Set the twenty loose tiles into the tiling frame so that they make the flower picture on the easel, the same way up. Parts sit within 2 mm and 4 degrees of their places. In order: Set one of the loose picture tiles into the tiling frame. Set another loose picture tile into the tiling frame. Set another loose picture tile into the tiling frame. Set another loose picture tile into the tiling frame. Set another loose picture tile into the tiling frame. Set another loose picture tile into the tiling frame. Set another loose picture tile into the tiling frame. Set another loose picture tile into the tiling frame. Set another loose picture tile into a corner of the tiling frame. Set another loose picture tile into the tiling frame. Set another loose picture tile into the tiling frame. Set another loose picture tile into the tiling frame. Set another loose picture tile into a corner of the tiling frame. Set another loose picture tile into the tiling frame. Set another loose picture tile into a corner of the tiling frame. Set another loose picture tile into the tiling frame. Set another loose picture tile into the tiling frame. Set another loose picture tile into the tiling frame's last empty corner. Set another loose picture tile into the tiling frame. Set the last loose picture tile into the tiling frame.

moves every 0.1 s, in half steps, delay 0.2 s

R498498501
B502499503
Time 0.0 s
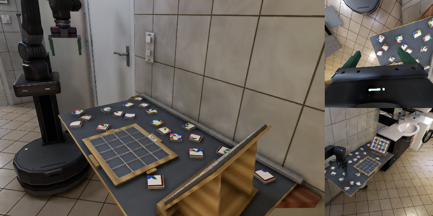C523 R382545513500600500591500542110e320449572

B506495511
B511489523
B517484534
R497500497 B523480544
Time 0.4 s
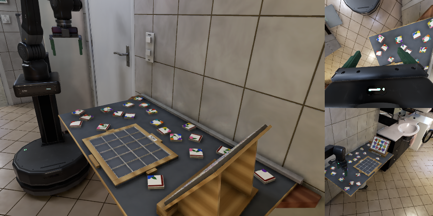C523 R384544514500600500589500545110e320449570

B528477553
B532474561
B535471567
B538469572
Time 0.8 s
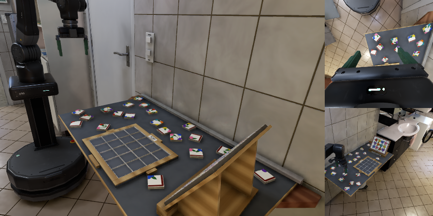C523 R393545515500600500581500559110e321449560

B540468575
B540468576
B540468576
B539469574
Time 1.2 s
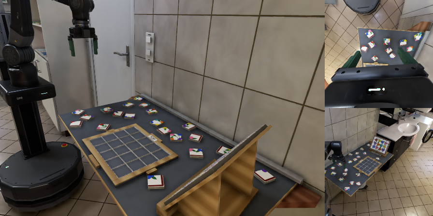C523 R406545519500600500565500576110e325449547

B537470570
B534472565
B530475558
B526479550
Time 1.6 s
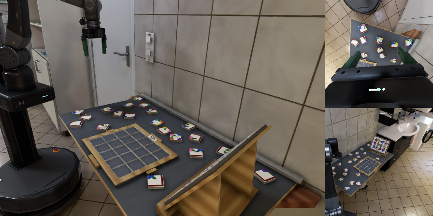C523 R417545526500600500547500588110e332449536

B521483540
B515487530
B509491519
B504496509
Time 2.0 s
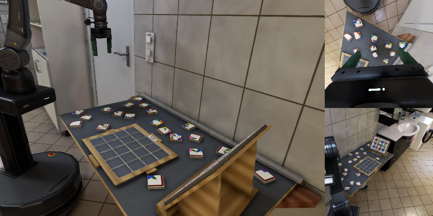C523 R423545531500600500536500593110e337449530

B502496505
B503490510
B506482519
B509475528
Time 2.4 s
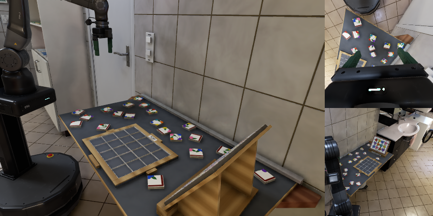C523 R423545533500600500533500594110e338449528

B511468536
B513461543
B516455550
B519451556
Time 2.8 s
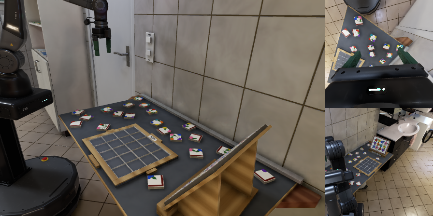C523 R421545532500600500522500597110e337449518

B521447561
B522443565
B523439569
B524437572
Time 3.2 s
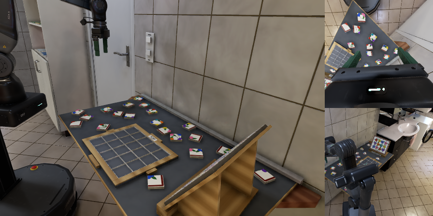C523 R420545530500600500504500600110e340449502

B525436573
B525436573
B525436573
B525437572
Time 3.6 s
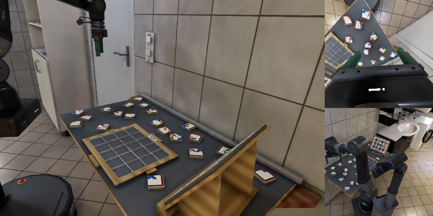C523 R418544528500600500481500598110e346449482

B524439570
B522442566
B520446561
B519451556
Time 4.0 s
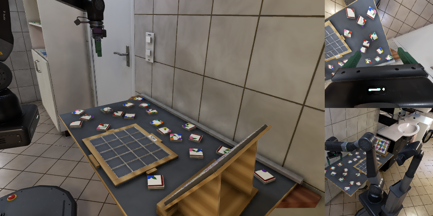C523 R417545526500600500461500592110e357449466

B517456551
B514461544
B511467537
B509474529
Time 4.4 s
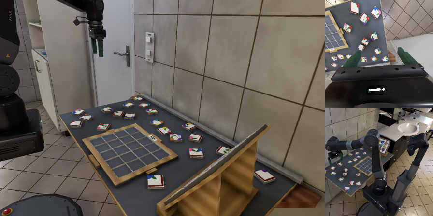C523 R417545524500600500447500585110e367449455

B506482521
B504489513
hold
hold
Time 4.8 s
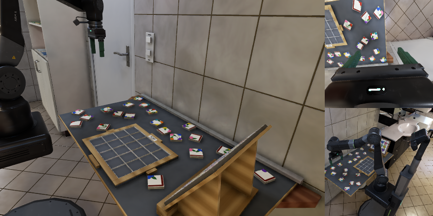C523 R417545523500600500441500581110e371449451

hold
hold
hold
R501498498500500500460
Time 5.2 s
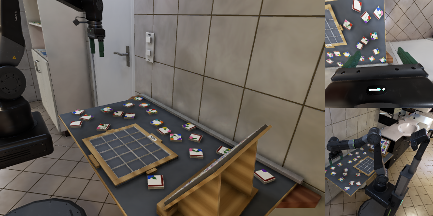C523 R416545523500600500441500581110e371449451

R501498498500500500460
R499500498500500500460
R499500498500500500464
hold
hold
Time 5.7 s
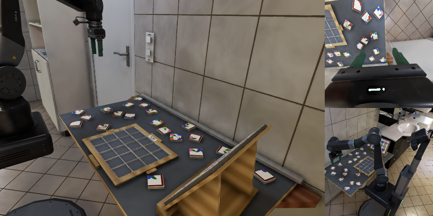C523 R416545523500600500441500581070e371449451

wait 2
R501500498
R501508498
R499520498
R495536494500496500500
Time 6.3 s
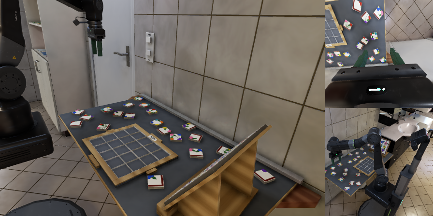C523 R416545523500600500441500581065e371449451

R488552490500492500500
R478564483502484501500
R469574478502476501500
R464584475500472500500
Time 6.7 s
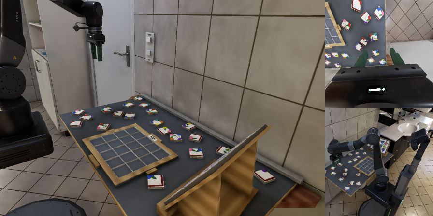C523 R415555522500600500437500578065e372450454

R460592472500468500500
R461594470500468500500
R460594472500468500500
R460594472500468500500
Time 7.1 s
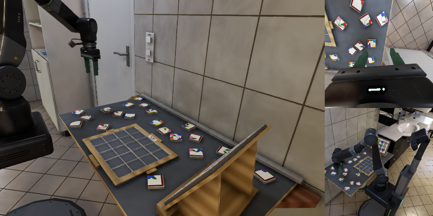C523 R406574517500600500421500561065e372452460

R460592472502470501500
R460586472502470501500
R462576472500470500500
R466564475500472500500
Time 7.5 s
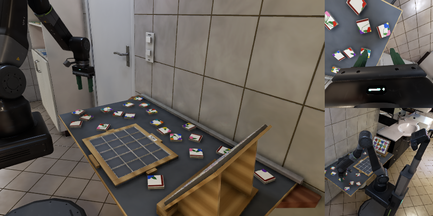C523 R399593512500600500410500544065e372456469

R473552479500478500500
R482538484500486500500
R492522491500492500500
R497508495
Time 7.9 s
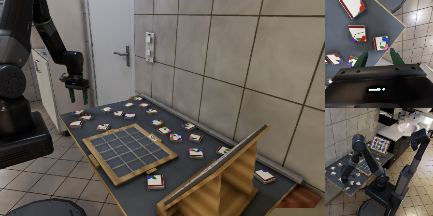C523 R391609506500600500403500523065e370464483

hold
hold
hold
hold
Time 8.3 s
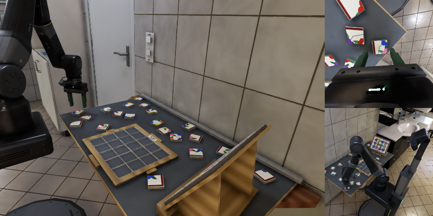C523 R390611506500600500402500520065e370465484

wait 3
R496526499502502501500
R494550500502504501500
R496544501
R498522499
R501508498
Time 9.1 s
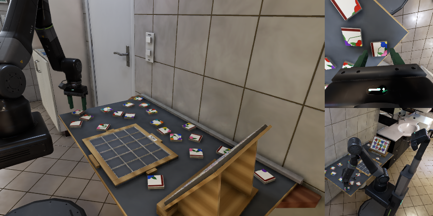C523 R389618506500600500402500522065e371470491

hold
hold
hold
R501498496500500500482
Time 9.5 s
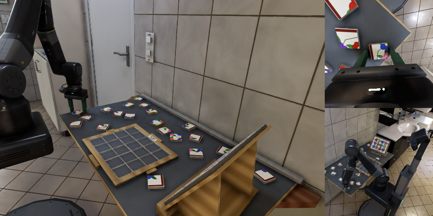C523 R389620506500600500402500522065e371471492

hold
hold
hold
hold
hold
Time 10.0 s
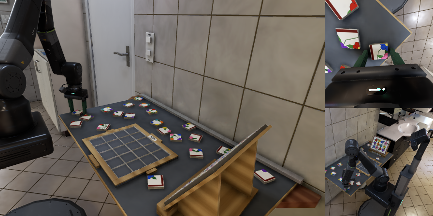C523 R389620506500600500402500522051e371471492

R498492499
R498476499500500500495
R502464494500502500500
R505458491500506500500
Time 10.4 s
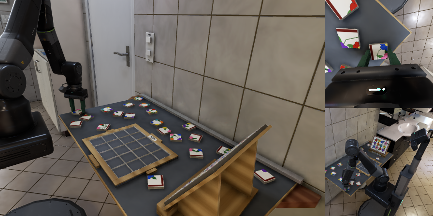C523 R389618506500600500402500522050e370470490

R516458475500518500500
R531464453500536500500
R546474430500554500500
R558484415500566500500
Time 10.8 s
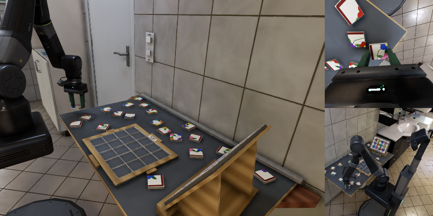C523 R393609500500600500407500537050e372462480

R563492406500574500500
R564496402500576500500
R564498402498576499500
R566500403498576499500
